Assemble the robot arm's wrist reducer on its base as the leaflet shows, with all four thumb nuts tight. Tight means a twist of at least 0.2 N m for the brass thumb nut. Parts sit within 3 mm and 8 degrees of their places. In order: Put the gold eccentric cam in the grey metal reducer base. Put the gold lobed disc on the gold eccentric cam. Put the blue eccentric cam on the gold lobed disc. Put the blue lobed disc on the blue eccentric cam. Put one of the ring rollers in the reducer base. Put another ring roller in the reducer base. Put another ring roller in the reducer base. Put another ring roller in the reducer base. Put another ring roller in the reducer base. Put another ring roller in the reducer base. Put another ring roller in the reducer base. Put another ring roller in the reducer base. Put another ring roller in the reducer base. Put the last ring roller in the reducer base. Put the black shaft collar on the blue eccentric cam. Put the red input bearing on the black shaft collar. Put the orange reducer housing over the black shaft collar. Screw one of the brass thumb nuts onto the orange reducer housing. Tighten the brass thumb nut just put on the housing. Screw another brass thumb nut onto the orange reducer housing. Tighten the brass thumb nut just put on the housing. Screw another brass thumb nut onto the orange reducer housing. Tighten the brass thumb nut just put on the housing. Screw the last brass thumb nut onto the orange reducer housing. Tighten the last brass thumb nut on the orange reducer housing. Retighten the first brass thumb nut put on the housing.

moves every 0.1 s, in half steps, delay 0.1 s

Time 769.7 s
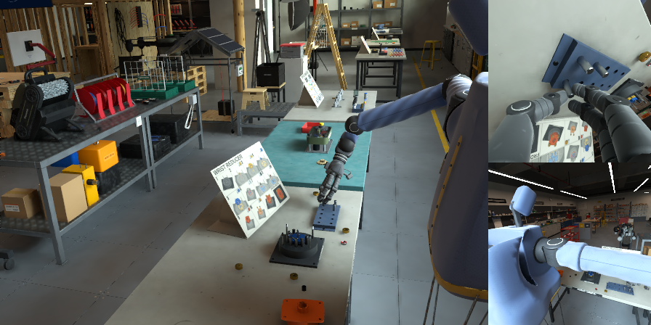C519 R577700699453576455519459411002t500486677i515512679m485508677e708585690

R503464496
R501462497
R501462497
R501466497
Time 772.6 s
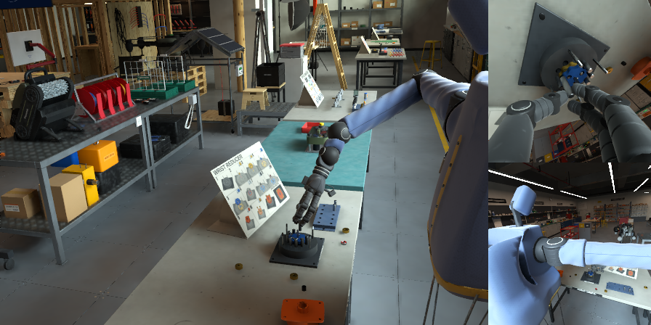C519 R543686621452577457516459410001t500486676i515512679m485507676e678580697

hold
R502500499
R501506502500498500500
R500508500
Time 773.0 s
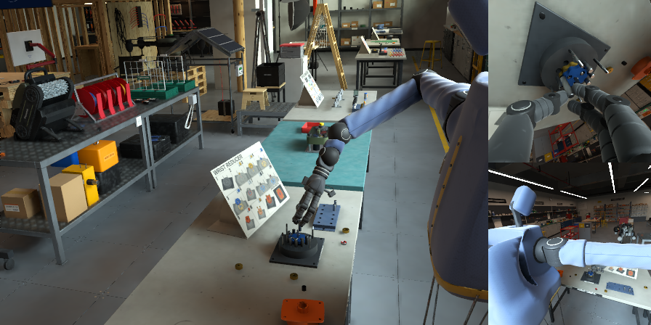C519 R543686621452576457516459410001t500486676i515512679m485507676e678580697

R501510497
R501512497
R501514497
R501512497
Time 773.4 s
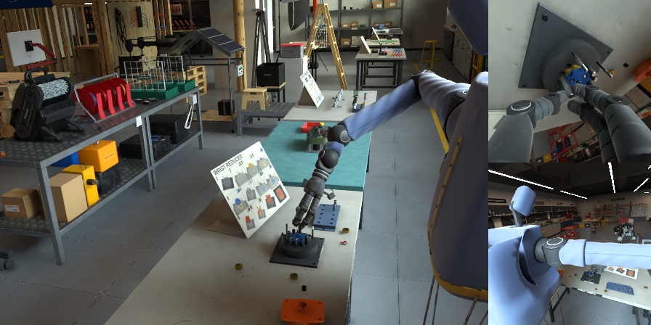C519 R542689622453576456517459410001t500486676i515512679m485507676e677581697

R503510496
R500504496
R498502496
R498500496
